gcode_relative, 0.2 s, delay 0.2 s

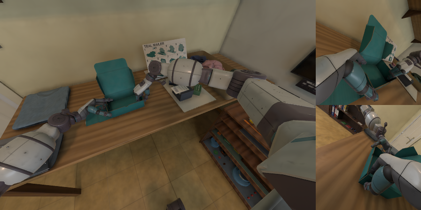R 734 -147 42, 5 4 -100, -1 100 4, 1, tips 21 41 152, 25 69 153, 9 56 73. L 749 70 61, -21 -91 -35, -97 23 1, 76, tips 22 5 154, 21 -129 153, 8 -54 93. Base. Camera 212 -31 591, 60 -28 -75, -42 -91 0

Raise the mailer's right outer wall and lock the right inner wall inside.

T1 G91 G1 X0.0 Y-1.6 Z1.1 A-0.4 B-0.2 C-0.1 S20.6
T1 M100 (thumb) 0.4 -8.6 1.0
T1 M100 (index) -1.2 12.6 0.9
T1 M100 (middle) -0.1 0.6 11.7
T2 G91 G1 X0.0 Y0.0 Z0.0 A0.0 B0.0 C0.0 S74.0
M100 (base) -0.1 -0.2 -0.1
